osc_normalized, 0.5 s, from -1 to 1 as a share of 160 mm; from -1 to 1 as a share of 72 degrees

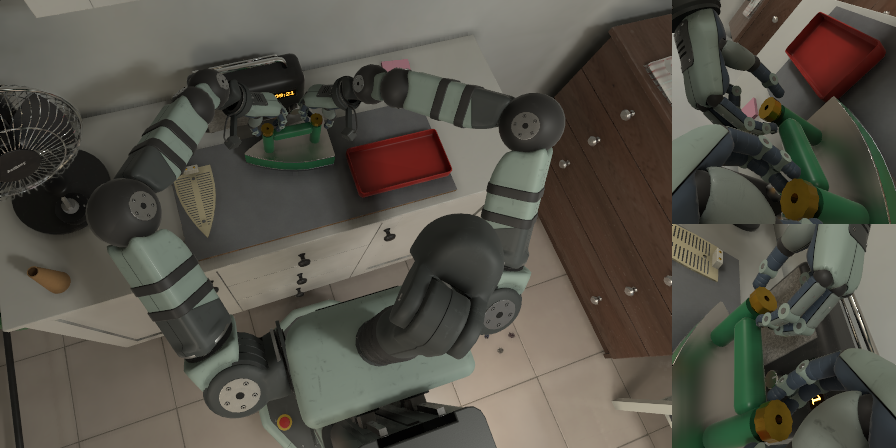R 546 -63 145, 0 -2 -100, 67 74 -1, 32, tips 13 16 105, 20 61 106, 5 60 105, -8 36 47. L 549 47 149, 0 0 -100, -17 99 0, 31, tips 12 -17 105, 20 -61 105, 5 -61 105, -9 -36 47. Base. Camera 42 139 1016, 28 -18 -94, -30 -95 10

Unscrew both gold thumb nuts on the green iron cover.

[-0.003, -0.001, 0.008, 0.004, -0.011, -0.697, 0.22, -0.006, 0.003, 0.003, 0.000, 0.000, 0.000, 0.000, 0.006, 0.000, 0.000, -0.010, 0.037, 0.006, 0.002, -0.007, -0.004, -0.005, -0.711, 0.24, 0.000, -0.006, 0.000, 0.000, 0.000, 0.000, 0.000, 0.000, 0.000, 0.000, 0.008, 0.032, 0.000, 0.000, 0.000]
